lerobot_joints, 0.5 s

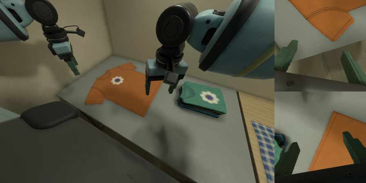R joints 136 1 -88 86 105 -93 53, 446 75 991, 0 0 -100, -55 84 0, 80. L joints 34 106 6 112 108 -93 -11, 391 480 996, 0 0 -100, -55 -84 0, 80. Torso joints 354. Base. Head 29 49. Camera 201 37 1252, 58 32 -75, 48 -88 0
{"right_j1.pos": 135.7, "right_j2.pos": 1.1, "right_j3.pos": -87.6, "right_j4.pos": 86.3, "right_j5.pos": 104.6, "right_j6.pos": -93.5, "right_j7.pos": 52.7, "right_grip.pos": 73, "left_j1.pos": 34.0, "left_j2.pos": 105.5, "left_j3.pos": 6.4, "left_j4.pos": 111.8, "left_j5.pos": 108.0, "left_j6.pos": -93.1, "left_j7.pos": -10.5, "left_grip.pos": 73, "t1.pos": 354.4, "forward.pos": 0.0, "left.pos": 0.0, "turn_left.pos": 0.0, "pan.pos": 28.6, "tilt.pos": 48.8}

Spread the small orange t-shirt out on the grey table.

{"right_j1.pos": 130.7, "right_j2.pos": -1.9, "right_j3.pos": -90.0, "right_j4.pos": 83.2, "right_j5.pos": 99.8, "right_j6.pos": -90.9, "right_j7.pos": 33.3, "right_grip.pos": 63, "left_j1.pos": 19.9, "left_j2.pos": 106.0, "left_j3.pos": 11.3, "left_j4.pos": 107.7, "left_j5.pos": 105.3, "left_j6.pos": -84.8, "left_j7.pos": -31.5, "left_grip.pos": 63, "t1.pos": 354.4, "forward.pos": 0.0, "left.pos": 0.0, "turn_left.pos": 0.0, "pan.pos": 28.7, "tilt.pos": 48.7}
